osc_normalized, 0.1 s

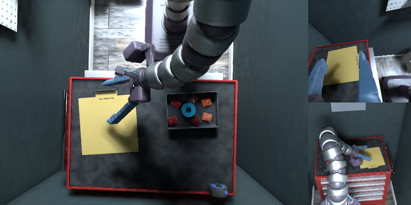R 523 -255 154, 9 -76 -65, -100 -7 -5, 116. Camera 584 -50 1039, -1 -5 -100, -2 100 -5

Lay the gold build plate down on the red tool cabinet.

[0.000, 0.000, 0.000, 0.000, 0.000, 0.000, -0.99]
